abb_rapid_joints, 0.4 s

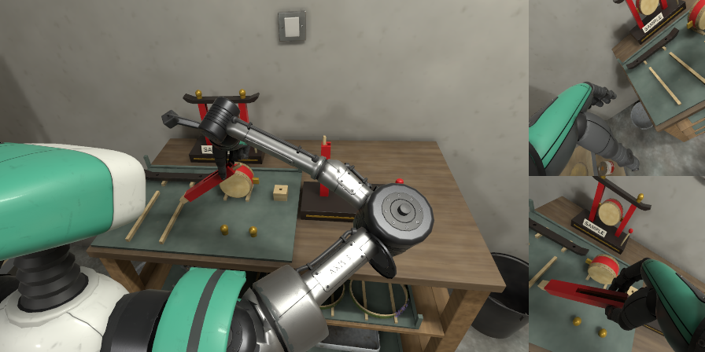R joints 119 53 -74 121 78 -87 72, 512 -105 989, 0 17 -98, 100 -1 0, 18, tips 15 28 124, 24 62 125, 7 62 125, -10 42 57, -22 41 51. L joints 96 98 -32 136 101 -93 42, 379 302 1032, 0 0 -100, -100 0 0, 96, tips 15 12 123, 21 -106 124, 4 -106 125, -12 -107 122, -28 -104 102. Torso joints 121. Base. Camera -79 -332 1436, 78 17 -61, 15 -98 -9
T_ROB_R: MoveAbsJ [119.1,53.3,-73.9,121.2,77.8,-86.8,71.8], vmax, fine, tool0;
T_ROB_R: g_MoveTo 18.4;
T_ROB_R: Set_thumb [15.0,28.4,124.1];
T_ROB_R: Set_index [23.7,61.8,125.1];
T_ROB_R: Set_middle [6.7,61.7,124.7];
T_ROB_R: Set_ring [-10.4,41.6,56.7];
T_ROB_R: Set_little [-21.6,40.8,51.2];
T_ROB_L: MoveAbsJ [95.8,97.6,-31.7,135.8,101.2,-92.9,41.5], vmax, fine, tool0;
T_ROB_L: g_MoveTo 96.0;
T_ROB_L: Set_thumb [15.1,12.0,123.1];
T_ROB_L: Set_index [21.1,-105.7,124.2];
T_ROB_L: Set_middle [4.0,-106.2,125.3];
T_ROB_L: Set_ring [-12.5,-106.9,121.5];
T_ROB_L: Set_little [-28.1,-104.4,102.2];
Set_torso [120.8];
Set_base [0.0,0.0,0.0];

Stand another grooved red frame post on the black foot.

T_ROB_R: MoveAbsJ [124.5,59.7,-73.4,117.6,77.5,-100.8,50.9], vmax, fine, tool0;
T_ROB_R: g_MoveTo 3.5;
T_ROB_R: Set_thumb [17.4,52.5,115.7];
T_ROB_R: Set_index [22.2,49.7,120.9];
T_ROB_R: Set_middle [5.1,50.3,120.0];
T_ROB_R: Set_ring [-10.2,42.5,55.8];
T_ROB_R: Set_little [-21.5,41.7,51.2];
T_ROB_L: MoveAbsJ [95.7,97.8,-31.8,135.9,101.2,-92.6,41.5], vmax, fine, tool0;
